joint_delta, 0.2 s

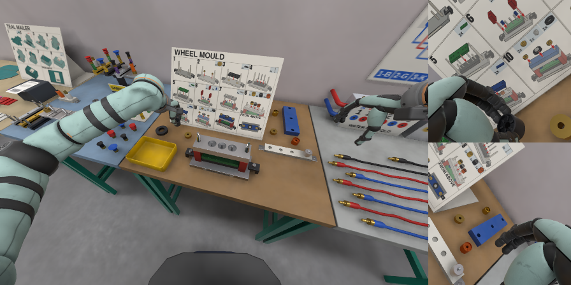R joints 119 112 -92 132 107 -77 70, 437 -333 1051, 0 0 -100, 100 0 0, 65, tips 12 0 104, 20 78 105, 5 78 105. L joints 73 52 -48 100 78 -96 82, 607 154 929, 1 0 -100, -100 9 -1, 20, tips 12 -24 104, 21 -56 105, 5 -57 105. Torso joints 189. Base. Head 1 39. Camera 180 1 1303, 64 1 -77, 1 -100 0

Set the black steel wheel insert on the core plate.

R500500500500500501500501i500500500m500500500 L555495491540566420583485t503483495i498509498m500507498 B500500500 E501500
